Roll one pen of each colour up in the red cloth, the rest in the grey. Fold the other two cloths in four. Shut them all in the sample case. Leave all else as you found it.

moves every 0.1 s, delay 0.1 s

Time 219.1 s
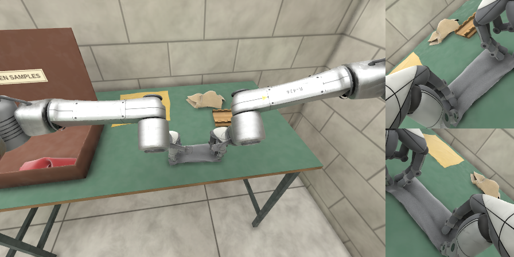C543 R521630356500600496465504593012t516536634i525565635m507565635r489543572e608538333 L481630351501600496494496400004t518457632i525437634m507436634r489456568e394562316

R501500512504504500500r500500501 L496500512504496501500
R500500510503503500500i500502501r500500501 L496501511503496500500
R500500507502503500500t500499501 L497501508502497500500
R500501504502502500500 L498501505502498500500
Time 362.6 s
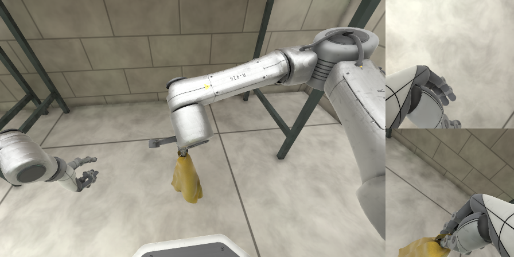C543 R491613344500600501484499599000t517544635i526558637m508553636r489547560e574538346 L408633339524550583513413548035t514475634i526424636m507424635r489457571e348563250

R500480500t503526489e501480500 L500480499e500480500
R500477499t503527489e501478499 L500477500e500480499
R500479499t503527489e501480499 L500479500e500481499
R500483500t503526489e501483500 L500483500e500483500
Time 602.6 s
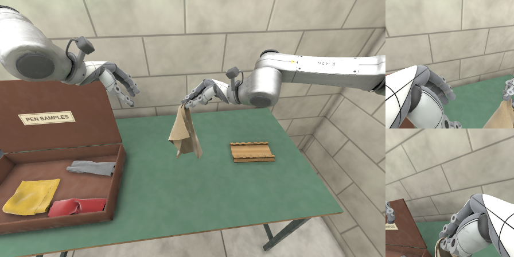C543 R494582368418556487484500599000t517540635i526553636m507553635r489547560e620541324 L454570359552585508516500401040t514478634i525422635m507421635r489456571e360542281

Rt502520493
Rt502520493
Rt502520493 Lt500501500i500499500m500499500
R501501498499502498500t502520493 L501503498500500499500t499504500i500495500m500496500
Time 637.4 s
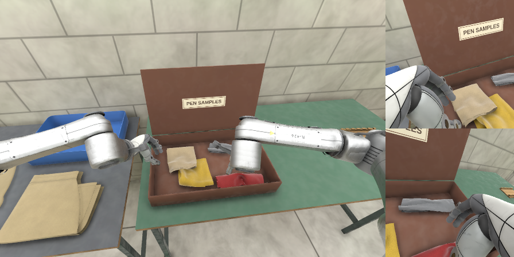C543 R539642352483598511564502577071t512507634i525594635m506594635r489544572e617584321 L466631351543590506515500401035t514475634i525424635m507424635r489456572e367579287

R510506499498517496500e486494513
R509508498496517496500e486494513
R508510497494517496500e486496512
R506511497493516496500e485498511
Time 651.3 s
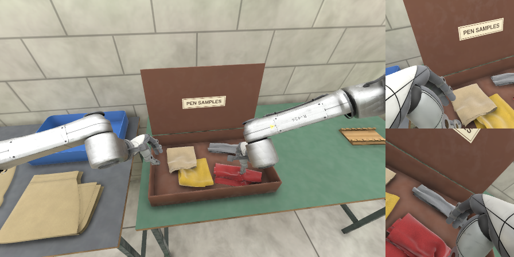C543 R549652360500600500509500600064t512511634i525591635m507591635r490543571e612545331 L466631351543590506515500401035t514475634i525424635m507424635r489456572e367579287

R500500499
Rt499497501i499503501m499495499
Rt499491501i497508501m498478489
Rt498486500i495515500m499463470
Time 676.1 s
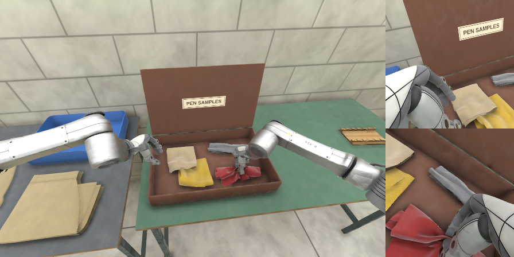C543 R550668364497596471491528596000t517537623i520553623m507549568r489546560e625601303 L466631351543590506515500401035t514475634i525424635m507424635r489456572e367579287

R499503507491499499500t502517493
R499503508491499499500t502517493
R498504508491499498500t502517493
R498503508493499498500t502517493
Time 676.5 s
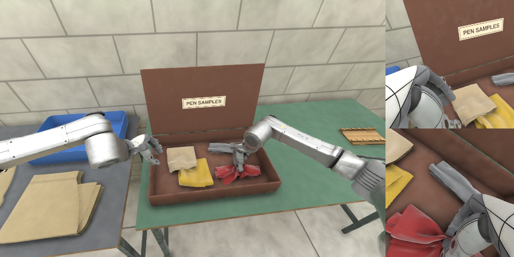C543 R549669367500591459491541591000t517537622i520553623m507549568r489546560e620601309 L466631351543590506515500401035t514475634i525424635m507424635r489456572e367579287

R498502507495499499500t502517493
R500502507496499500500t502517493
R500501507t502517493e491503506
R499502507499500499500t502517493e492504504
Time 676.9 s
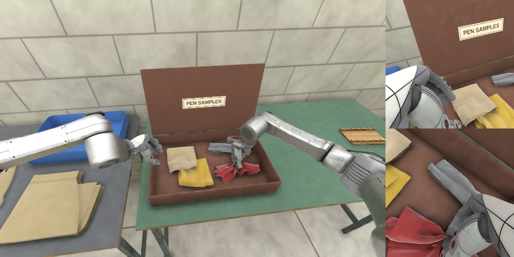C543 R549670370502587451490549587000t517537622i520553623m507549568r489546560e615600314 L466631351543590506515500401035t514475634i525424635m507424635r489456572e367579288

R499502506499500499500t502517493
R499501505t502517493
R500501503t502517493
R500501502500500500500t502517493
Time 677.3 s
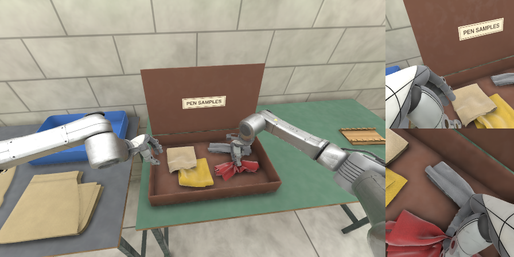C543 R548670372502587450490550586000t517537622i520553623m507549568r489546560e612601316 L466631351543590506515500401035t514475634i525424635m507424635r489456572e367579287

Rt502517493
Rt502517493
Rt502517493
Rt502517493
Rt501514495i502490493m500500501r500500501
Rt500504498i500503498m500499505r501498505
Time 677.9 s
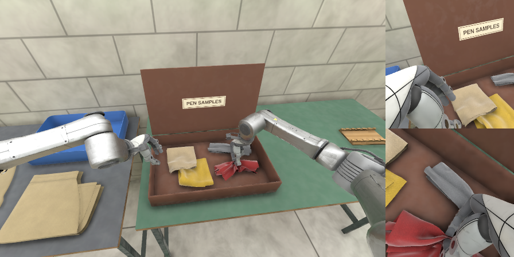C543 R548670373502586450490550586000t517537622i520553623m507549568r489546560e611601316 L466631351543590506515500401035t514475634i525424635m507424635r489456572e367579287

R500500500t499494500i498516501m500498510r501497510
R500499501t498490500i497520501m500499506
R500498502t498489501i497517502m500500503r500499506
R500498502t499494500i499507500m500500502
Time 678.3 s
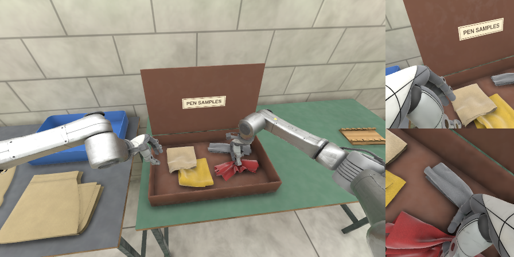C543 R548669373502587450490550586012t516531622i518570623m507547576r489543569e611601316 L466631351543590506515500401035t514475634i525424635m507424635r489456572e367579287

R499498501t500499500m500500505
R499498501
R500498501
R500498502
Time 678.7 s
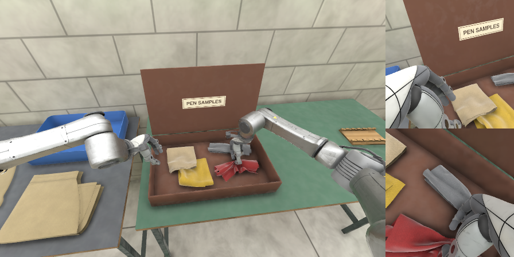C543 R548668374502587450490550586017t516528622i518574623m507547580r489543571e611601317 L466631351543590506515500401035t514475634i525424635m507424635r489456572e367579287

R500497502
R499496501
R500494502
R500493502
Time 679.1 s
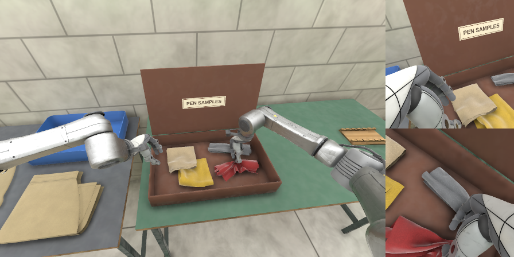C543 R548667375502587450490550586017t516528622i518574623m507547580r489543571e611600318 L466631351543590506515500401035t514475634i525424635m507424635r489456572e367579287

R500489503503500500500
R499485503507500501500
R499483500511500501500
R500484496512500501500
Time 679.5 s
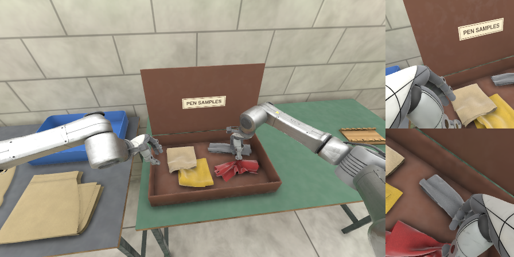C543 R547662377501590456490544589017t516528622i518574623m507547580r489543571e612598318 L466631351543590506515500401035t514475634i525424635m507424635r489456572e367579287

R501485494513500501500
R502486492514500501500
R501487490514500501500
R501487490513500502500e516500483
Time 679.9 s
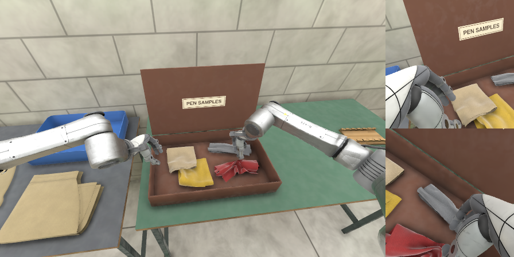C543 R548655375500597475489525596017t516528622i518574623m507547580r489543571e620595313 L466631351544590506515500401035t514475634i525424635m507424635r489456572e367579287

R500491492510500501500
R500497496
hold
hold
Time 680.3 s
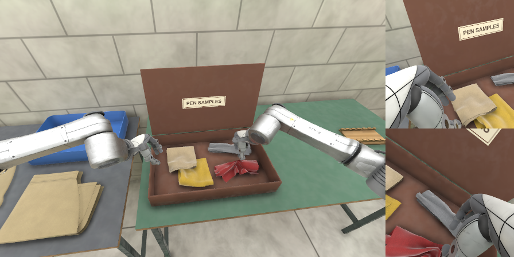C543 R548652374498599486489514598017t516528622i518574623m507547580r489543571e625595308 L466631351543590506515500401035t514475634i525424635m507424635r489456572e367579288

hold
hold
hold
R500500499
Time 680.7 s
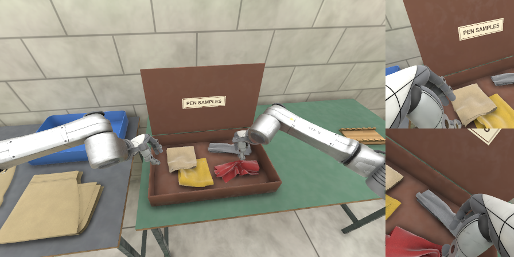C543 R548652374498599486489514598017t516528622i518574623m507547580r489543571e625595308 L466631351543590506515500401035t514475634i525424635m507424635r489456572e367579287

Rt500503501i499505503m500500502
Rt502517504i500521507m499501519r500499509
Rt508546499i503554499m497536551r498512539
Rt513567482i508568483m497594543r494559557
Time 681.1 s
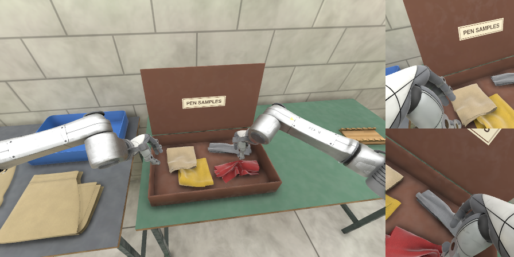C543 R548652374498599486489514598014t517538626i517589629m506546594r489542577e625595308 L466631351543590506515500401035t514475634i525424635m507424635r489456572e367579287

Rt511556477i509553476m499612506r492605529
Ri509526482m501580477r494599492
Ri505508492m501524486r498547483
Ri502498501m500502498r500512490
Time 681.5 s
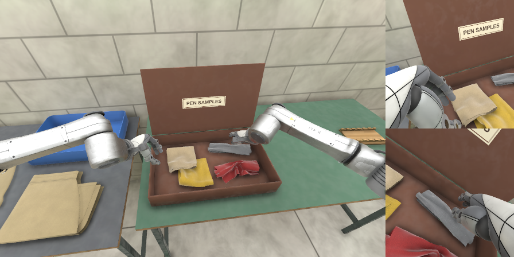C543 R548652374498599486489514598040t529600605i528652607m504661615r481648614e625595308 L466631351543590506515500401035t514475634i525424635m507424635r489456572e367579287

Rt500499500i499479513m500486510r501497502
Rt499496503i497454514m500463513r502477510
Rt499494505i497449503m501446506r503452510
Rt499495505i498460494m501453497r503449502
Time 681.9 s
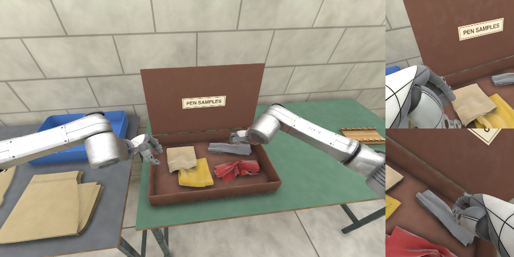C543 R548652374498599486489514598009t529599606i526617621m505632628r483635620e625595308 L466631351543590506515500401035t514475634i525424635m507424635r489456572e367579287

Rt500498502m500470491r502463493
Rt500500501i500486495
Rt500499500i500488496r500492496
Rr500496498
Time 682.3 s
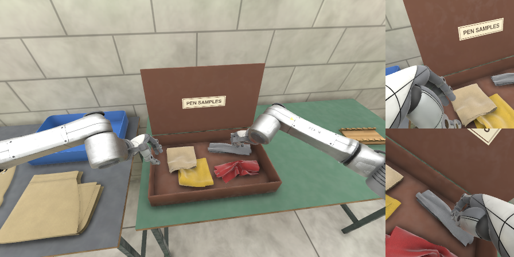C543 R548652374498599486489514598000t528596610i525603617m505592620r486588616e625595308 L466631351543590506515500401035t514475634i525424635m507424635r489456572e367579287

R501501496501498500500i500489497
R501502492501496501500t500499499
R503503488502494501500t500498500i500490497
R504504485503492500500t500498499
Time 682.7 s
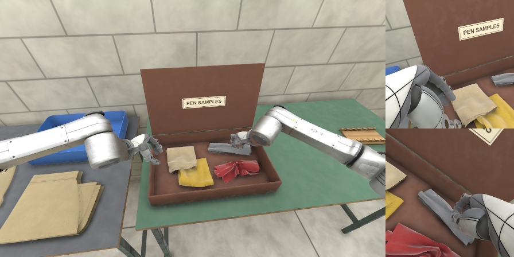C543 R548653372498599487485513598000t528594609i525602617m505591620r485585615e626594307 L466631351543590506515500401035t514475634i525424635m507424635r489456572e367579287

R504505483503490500500i500491498
R504505482502490500500
R504504482502490500500i500492498
R504505482503490500500
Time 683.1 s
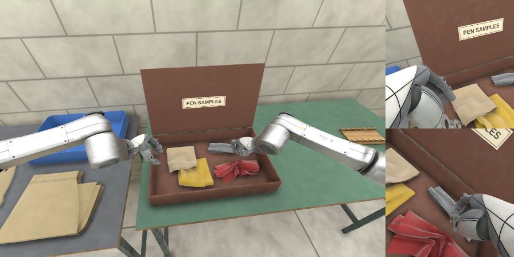C543 R550654365500600490471509595000t528592609i525601616m505591620r485585615e631592301 L466631351543590506515500401035t514475634i525424635m507424635r489456572e367579287

R504505482503490501500t500500499
R505505483503490501500i500493498
R504506483502491500500
R504508483502493500500t500499500
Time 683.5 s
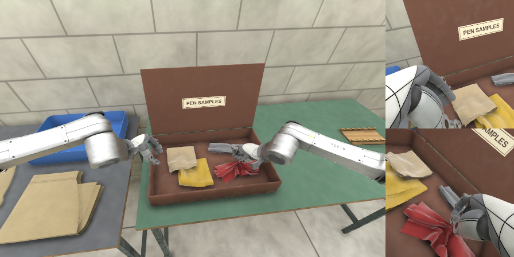C543 R552656359500600495457504590000t528591608i525601616m505591620r485585615e637590295 L466631351543590506515500401035t514475634i525424635m507424635r489456572e367579287

R503511484502495501500
R502513486502498501500
R501514488502500500500t499498502
R501512490t500501500
